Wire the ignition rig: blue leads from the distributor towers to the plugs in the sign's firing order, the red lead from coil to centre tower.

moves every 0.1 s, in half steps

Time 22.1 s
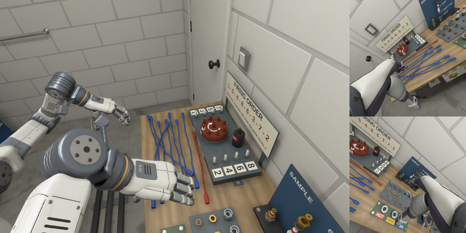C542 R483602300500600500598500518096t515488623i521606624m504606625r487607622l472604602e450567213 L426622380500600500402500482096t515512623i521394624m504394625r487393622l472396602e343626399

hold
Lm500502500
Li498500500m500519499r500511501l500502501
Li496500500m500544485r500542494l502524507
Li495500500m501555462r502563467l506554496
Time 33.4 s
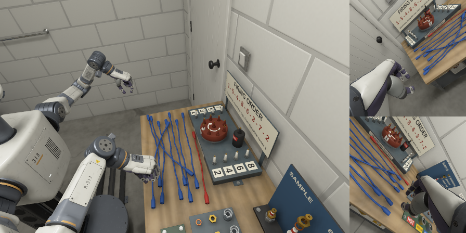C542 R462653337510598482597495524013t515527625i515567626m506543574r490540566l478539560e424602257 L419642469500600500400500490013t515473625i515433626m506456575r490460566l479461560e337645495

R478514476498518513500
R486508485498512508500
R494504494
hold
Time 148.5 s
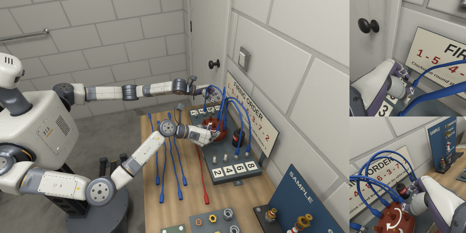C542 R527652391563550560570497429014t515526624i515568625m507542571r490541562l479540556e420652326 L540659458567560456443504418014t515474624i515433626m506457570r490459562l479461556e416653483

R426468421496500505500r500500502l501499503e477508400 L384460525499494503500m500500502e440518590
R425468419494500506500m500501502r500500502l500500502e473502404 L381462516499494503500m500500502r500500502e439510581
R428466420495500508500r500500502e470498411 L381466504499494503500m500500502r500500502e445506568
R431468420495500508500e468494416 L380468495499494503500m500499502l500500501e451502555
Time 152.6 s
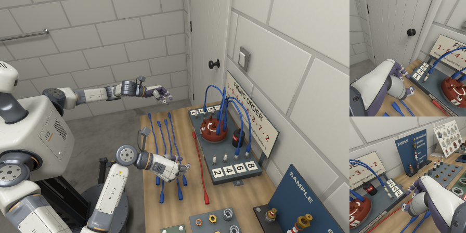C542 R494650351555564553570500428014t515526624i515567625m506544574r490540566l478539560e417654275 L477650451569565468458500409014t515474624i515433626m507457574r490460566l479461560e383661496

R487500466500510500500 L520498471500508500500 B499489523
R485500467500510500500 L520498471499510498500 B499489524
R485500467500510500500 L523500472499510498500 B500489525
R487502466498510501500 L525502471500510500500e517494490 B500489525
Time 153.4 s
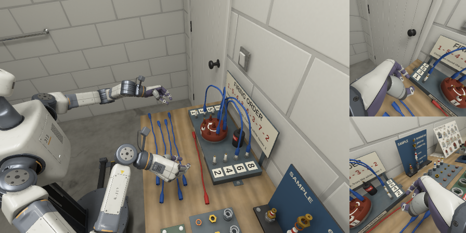C542 R493650351555564553570500428014t515526624i515567625m506544574r490540566l478539560e427651271 L476650451570564468459500409014t515474624i515433626m507457574r490460566l479461560e375660488

R488502465500510500500 L526502470500510500500 B499489525
R489500467500510500500 L527500472500510500500 B498489525
R489500467500510500500 L527500472500510500500 B497489525
R488498465500510500500 L525498471500512500500 B497488525
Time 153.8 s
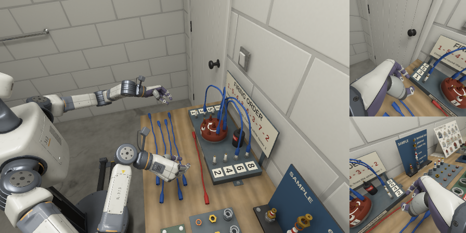C542 R493650352555564554570500429014t515526624i515567625m506544574r490540566l478539560e432650269 L476650451570564468459500409014t515474624i515433626m507457574r490460566l479461560e371660483

R490500464501512502500 L526500470500510500500 B498488525
R494502466501510502500 L529500471500510500500 B498489525
R495502468500510500500 L530502472500510500500e519492489 B497490524
R490498468499510498500 L527500475500510500500 B496490523
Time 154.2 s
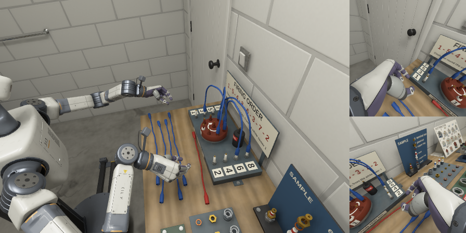C542 R494650351555564553570500428014t515526624i515567625m506544574r490540566l478539560e437649268 L477650451569565468458500409014t515474624i515433626m507457574r490460566l479461560e367659478

R490498468500510500500 L524498474500510500500 B497489523
R493500469500510500500 L526500473500510500500 B497490523
R498504469498510501500 L529502475500508500500 B496491523
R494500471500508500500 L527500475499508498500 B496491522
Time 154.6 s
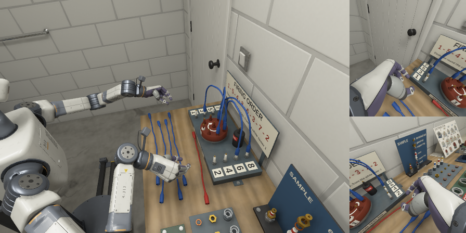C542 R493650352555564553570500428014t515526624i515567625m506544574r490540566l478539560e442647267 L476650451570564468459500409014t515474624i515433626m507457574r490460566l479461560e364658473

R492498472500508500500 L523498477500508500500 B497491521
R494500471500508500500 L527500475500510500500 B497491520
R498502473500508500500 L526500477500508500500 B496492519
R497500476500508500500 L524502478500508500500 B496492519
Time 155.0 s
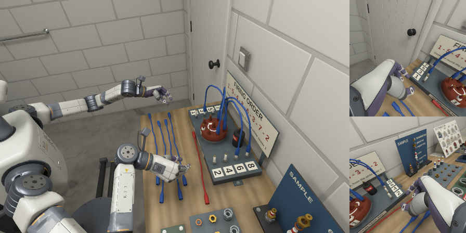C542 R494650351555564553570500428014t515526624i515567625m506544574r490540566l478539560e445645266 L476650451569564468458500409014t515474624i515433626m507457574r490460566l479461560e362657468

R495498477500508500500 L521498480500506500500e516490492 B497493518
R498500478500506500500e492484484 L522500482500506500500 B497493517
R498500478500506500500e492482484 L522500482500506500500 B497494516
R498500478500506500500 L519500481500506500500 B497494515
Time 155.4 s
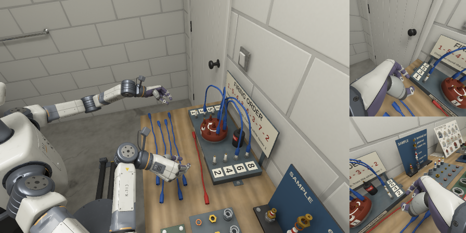C542 R494650352555564554570500429014t515526624i515567625m506544574r490540566l478539560e449642265 L476650451569565468459500409014t515474624i515433626m507457574r490460566l479461560e360656465

R498500480500506500500 L517498482500506500500 B497494514
R499500482500506500500 L517500485500506500500 B497495513
R500500484 L518502487500506500500 B497496512
R499500487498504501500 L514500489 B498496510
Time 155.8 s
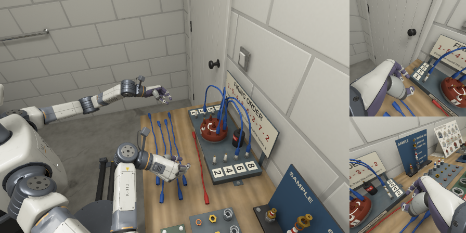C542 R493650352555564554570500429014t515526624i515567625m506544574r490540566l478539560e451641265 L476650451569565468458500409014t515474624i515433626m507457574r490460566l479461560e358655462

R497500488500504500500 L511500491500504500500 B499496509
R500500488500504500500 L511500491 B498497508
R501500490 L509500492500502500500 B498498507
R498498492500502500500 L506498494 B499498506
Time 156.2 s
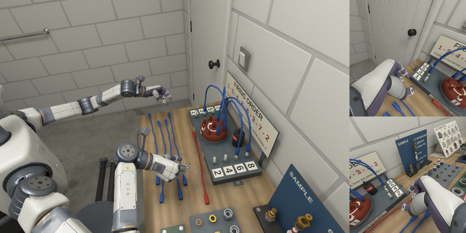C542 R493650351555564553570500429014t515526624i515567625m506544574r490540566l478539560e452639264 L476650451570564468459500409014t515474624i515433626m507457574r490460566l479461560e358655460

R499500494 L507500496500502500500 B499498505
L507502496
R501500497500502500500 B500499502
hold
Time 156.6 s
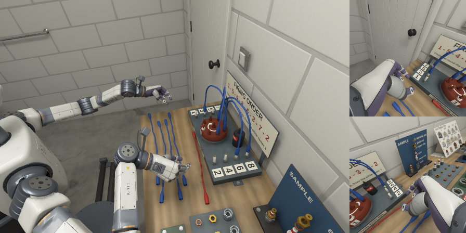C542 R494650352555564553570500428014t515526624i515567625m506544574r490540566l478539560e453639264 L476650451570565468459500409014t515474624i515433626m507457574r490460566l479461560e358654459

L501500502
hold
hold
hold
hold
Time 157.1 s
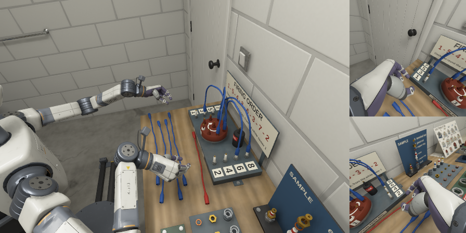C542 R494650352555564553570500428014t515526624i515567625m506544574r490540566l478539560e453639265 L476650452570565468459500409014t515474624i515433626m507457574r490460566l479461560e358654459

R521492499498488501500i500501500
R545484501498474501500
R585486502498466501500
R618494506498464501500
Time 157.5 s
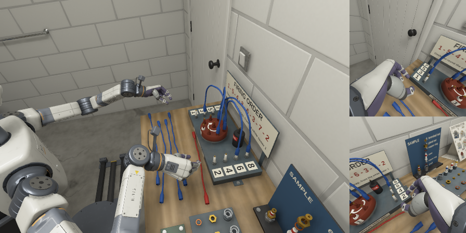C542 R505648353544566561581500442015t515526624i516568625m506544574r490540566l478539560e450633259 L476650451570564468459500409014t515474624i515433626m507457574r490460566l479461560e358654459

R636506509498466501500
R640514511498470501500
R639518514500472500500
R639518517500472500500
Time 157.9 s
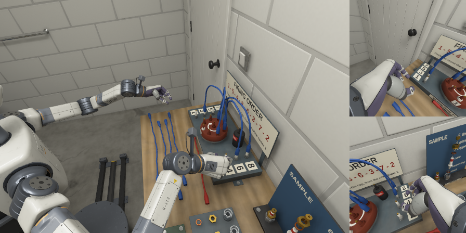C542 R533651356529567569592500461015t515526624i516568625m506544574r490540566l478539560e452636262 L476650452570565468459500409014t515474624i515433626m507457574r490460566l479461560e358654459

R639520521499470498500
R633522527497468499500
R614522530497468499500e545518601
R589518528497472499500
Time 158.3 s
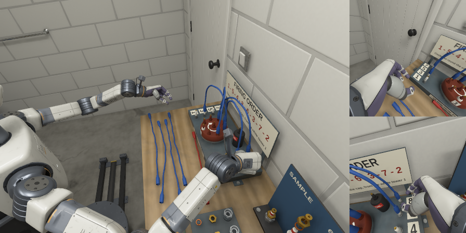C542 R557655362512568572598501483015t515526624i516568625m506544574r490540566l478539560e461644281 L476650452569565468459500409014t515474624i515433626m507457574r490460566l479461560e358654459

R556512523499480498500
R525510515500488500500
R509506506502494499500
hold
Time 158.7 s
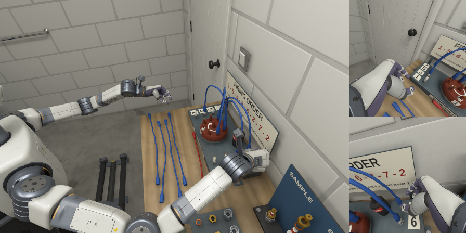C542 R562657364506568573600500491015t515526624i516568625m506544574r490540566l478539560e464644291 L476650452570565468459500409014t515474624i515433626m507457574r490460566l479461560e358654459

hold
hold
R501500502
R502504511
R505512527
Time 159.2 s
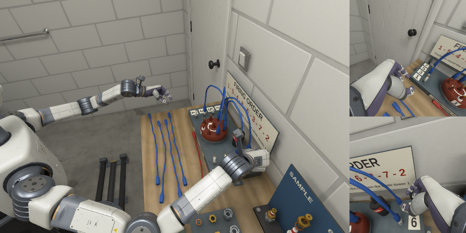C542 R562657365507568573600500491015t515526624i516568625m506544574r490540566l478539560e464644292 L476650452570565468459500409014t515474624i515433626m507457574r490460566l479461560e358654459

R506518541499500498500
R505516539
R503512528
R502506515
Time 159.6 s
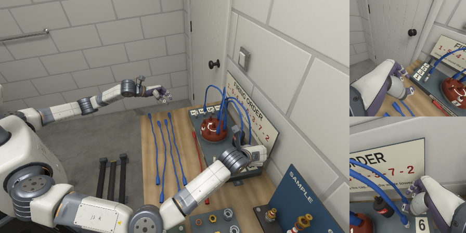C542 R563661372507568573600499491015t515526624i516568625m506544574r490540566l478539560e465645298 L476650452569565468459500409014t515474624i515433626m507457574r490460566l479461560e358654459

R502504508
hold
hold
hold
Rt500504500i500496500
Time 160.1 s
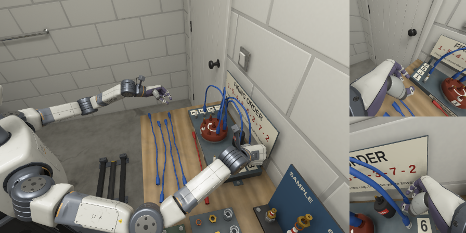C542 R564661373507568573600499491015t515526624i516568625m506544574r490540566l478539560e465645299 L476650452570565468459500409014t515474624i515433626m507457574r490460566l479461560e358654459

R500500500
Ri500496500
Rt500503500i500496500
Rt500503500i500496500
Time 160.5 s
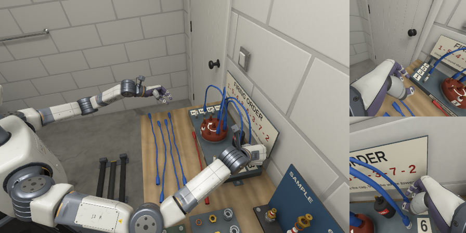C542 R564661373507568573600499491009t515530624i516563625m506544574r490540566l478539560e465645299 L476650452570565468459500409014t515474624i515433626m507457574r490460566l479461560e358654459

Ri500495500
Rt499503500i500495500
Rt499498500i500495500
Rt500507498i501493497
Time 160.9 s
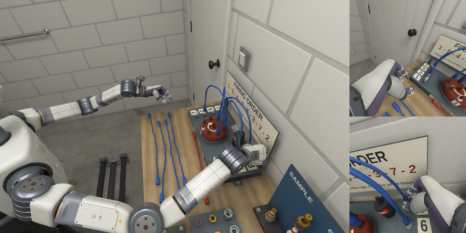C542 R564661373507568573600499491005t515531624i516559626m506544574r490540566l478539560e465645299 L476650452570565468459500409014t515474624i515433626m507457574r490460566l479461560e358654459

Rt502522492i504480491m500500497r500501498l501500498
Rt504535484i506469483r500500497
Rt505537482i507468481m500500497r500500497l501500497
R500504500498500501500i506467481m500500497r500500497
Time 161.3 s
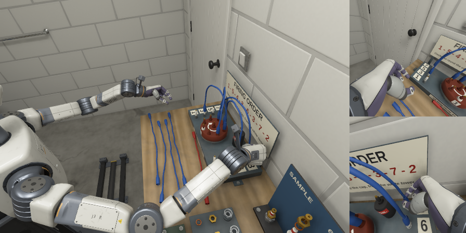C542 R563661373507568573600499491002t515534623i517557625m506544571r490540563l479539557e465645299 L476650452570565468459500409014t515474624i515433626m507457574r490460566l479461560e358654459

R500512500m500500497r500500497l501500497
R500524500498500504500m500500497r500500497
R500536500497500507500m500500497r500500497l500500498
R500544500494500506500m500500497r500500497l500500498
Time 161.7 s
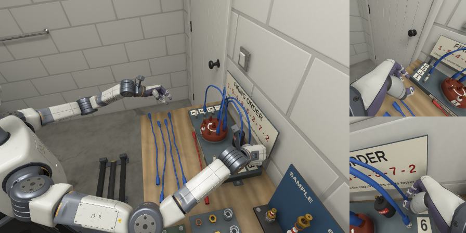C542 R563661373507568573600500491002t516534624i516557625m506544568r491540560l479539554e465645300 L476650451570564468459500409014t515474624i515433626m507457574r490460566l479461560e358654459

R501550502494500506500
R501554502i507466480m500500497r499501498l500501498
R502554503
hold
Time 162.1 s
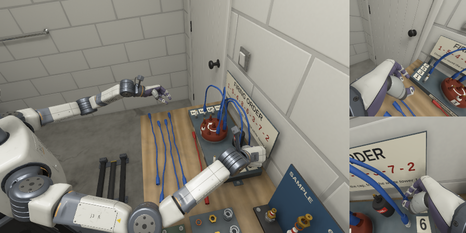C542 R563663373507568573600500490002t518533624i517556624m506544564r490541557l479540552e465646300 L475650451570564468459500409014t515474624i515433626m507457574r490460566l479461560e358654459

R500538504m500501498r500501499l500501499
R500528504496498505500
R501516506498500501500
R501510506r500502499l500501499
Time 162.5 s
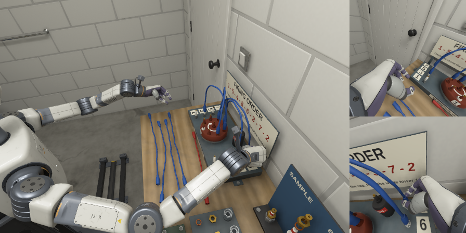C542 R563663373507568573600500491003t517533624i517556624m506545563r490541557l478541551e465646299 L476650452570564468459500409014t515474624i515433626m507457574r490460566l479461560e358654459

R500510504
R502510503
hold
hold
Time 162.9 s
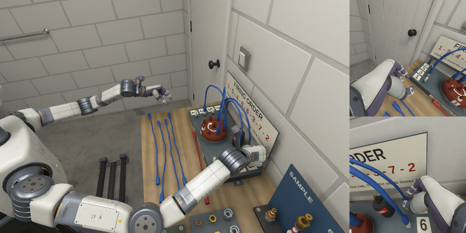C542 R564662373507568573600500490003t516533624i516556624m506545563r490543556l478542551e465646299 L476650452570564468459500409014t515474624i515433626m507457574r490460566l479461560e358654459

hold
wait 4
R499506503t503530487i505473486
R499502503500500500500t501512496i502489496
Rt500499500i500501500
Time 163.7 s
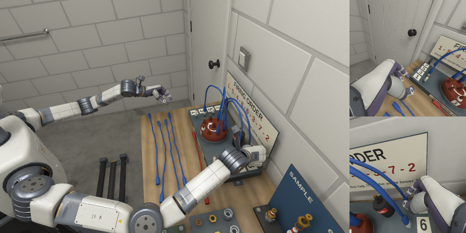C542 R564662373507568573600500490003t516533624i517557625m506545563r490543556l478542551e465646299 L476650452570565468459500409014t515474624i515433626m507457574r490460566l479461560e358654459

R501500502t500497500i499503500
Rt500496500i499504500
R499498498t500494500i499508500m500500502r500499502l500499501 L502502499i500499500
R492490479496498500500t499495500m500498507r500498506l501498505 L507506496505502504500
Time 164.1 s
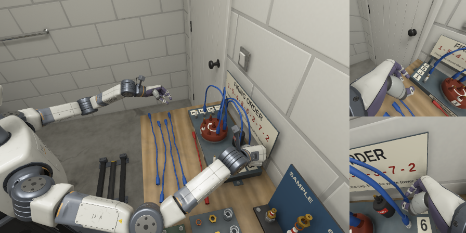C542 R564662373507568573600500490010t516528624i516562625m506545563r490543556l478542551e465646299 L476650452570565468459500409015t515474624i515433626m507457574r490460566l479461560e358654459

R485480455488498500500t499498500m500497507r500499505l500498504 L513510490512506509500
R475476443477496500500m500500505r500499503l501498506 L517510485525514515500
R464480445466494502500m500501504r500498504e493470450 L519510481536520520500
R453484449461492500500m500501505l501500504 L520510483541522525500
